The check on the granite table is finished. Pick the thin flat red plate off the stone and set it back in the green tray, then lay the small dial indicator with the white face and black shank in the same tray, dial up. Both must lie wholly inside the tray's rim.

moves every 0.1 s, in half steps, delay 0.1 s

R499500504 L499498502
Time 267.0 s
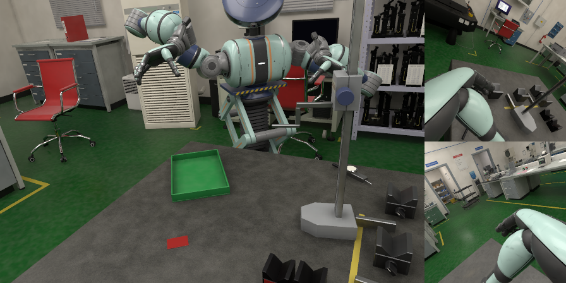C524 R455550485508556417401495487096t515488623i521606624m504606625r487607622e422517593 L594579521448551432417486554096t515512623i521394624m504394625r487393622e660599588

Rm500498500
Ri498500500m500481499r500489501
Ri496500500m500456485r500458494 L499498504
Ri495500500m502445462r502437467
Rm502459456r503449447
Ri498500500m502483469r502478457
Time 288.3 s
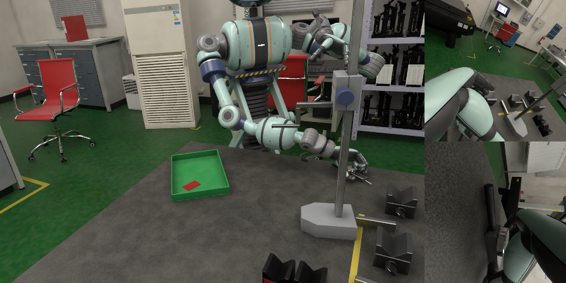C524 R616652483540559429587500549024t516520606i517574607m506544575r490540567e509611550 L594559521448552432417486554096t515512623i521394624m504394625r487393622e660579589

hold
Rt500501500i500498500
Rt501504500i501495500
Rt501505500i501495500
Rt501505500i501495500
Ri500495500
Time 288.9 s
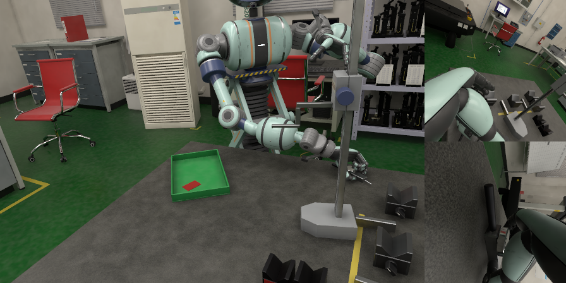C524 R616652483540559430587500549018t517523607i517569608m506544574r490540567e509611550 L594559521447552432417486554096t515512623i521394624m504394625r487393622e660579589

Rt499501500i500495500
Rt499497499i500495500
Ri500495500
Ri501495500
Ri501495500
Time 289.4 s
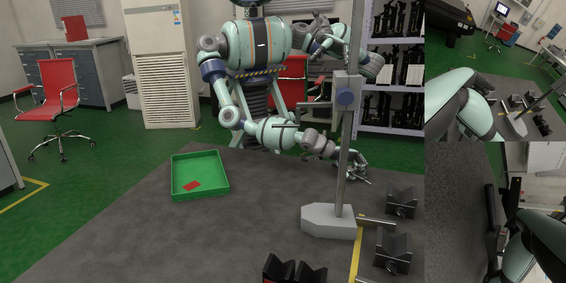C524 R616652483540559430587500549016t517522606i518562608m506544574r490540567e509611550 L594559521448552432417486554096t515512623i521394624m504394625r487393622e660579589

Ri500499499
Rt501506499i501495497m500500499r500500498
Rt501514496i502489493m500500497r500500497
Rt502521492i504482488m500500497r500500497
R497496508t502521491i504480487m500500497r500500497
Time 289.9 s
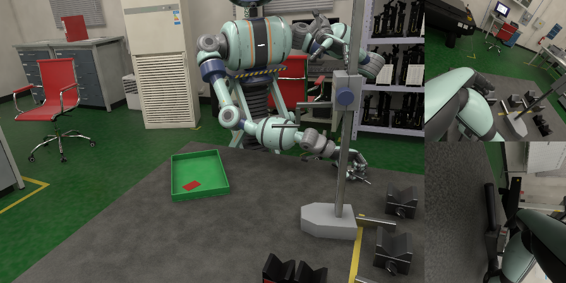C524 R616652483540559430587500549012t517525607i518560608m506544573r490540564e509611550 L594559521448552432417486554096t515512623i521394624m504394625r487393622e660579589

R498486506i505479486m500500497r500500497
R498474506m500500497r500500497
R499456504t501517490i504480487m500500497r500500497
R501444504t499513492i503484489m500500497r500501497
R501446504t499512492m500500497r500501497
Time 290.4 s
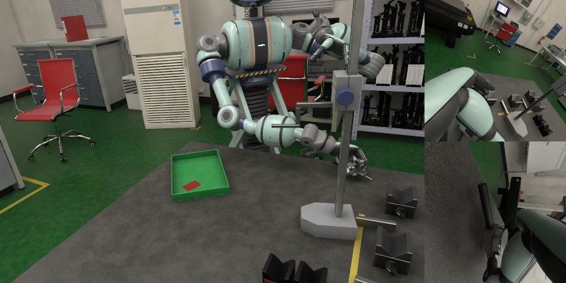C524 R616647483540559430587500549011t519527608i518561609m506544569r490540560e508610549 L595559521447552432417486554096t515512623i521394624m504394625r487393622e660579589

R501460504t499513492i502482489m500500497
R499476504t500514491i500480486m500500497r500501498
Rt501516490i501479485m500500497
R498496506t502517489i503477483m500500497r500501499
Ri504477484m500501498r500501499
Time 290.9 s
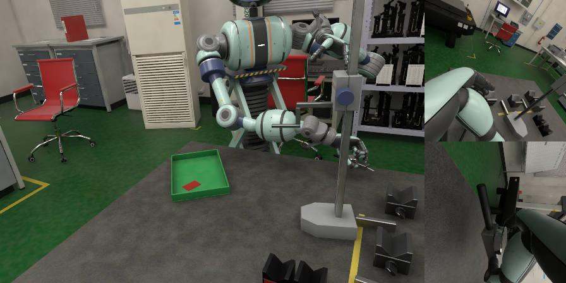C524 R616640483540559430587500549011t518528608i518562609m506544564r490542556e507609547 L594559521447552432417486554096t515512623i521394624m504394625r487393622e660579589

R495498507t500518488
R480496510500504500500
R459496513500510500500
R432496519500516500500
R414494523500518500500e442540533
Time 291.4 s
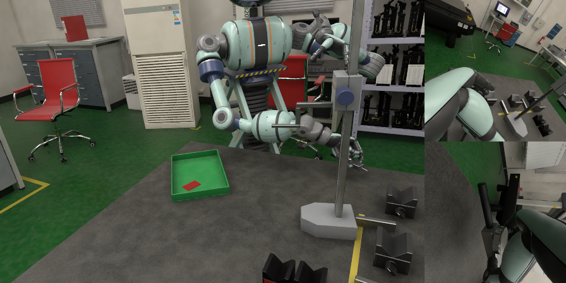C524 R611640484537559428589500545011t519528608i518562609m506545563r490543556e503612549 L595559521447552432417486554096t515512623i521394624m504394625r487393622e660579589

R400496525500520500500
R396494525500522500500
R393494527500524500500
R395496527500524500500
R393496527500524500500
